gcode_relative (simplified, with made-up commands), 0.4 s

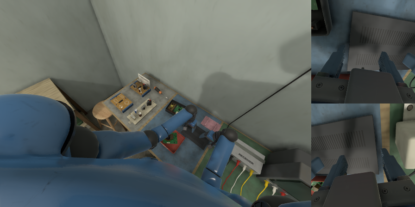R 410 -269 833, 8 19 -98, -40 -89 -20, 72. L 469 -135 833, -9 -19 -98, -40 -89 21, 72. Base. Camera 100 21 1622, 54 17 -83, 30 -95 0

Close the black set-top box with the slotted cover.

T1 G91 G1 X4.1 Y8.2 Z-8.6
T2 G91 G1 X-2.9 Y-8.8 Z-8.1
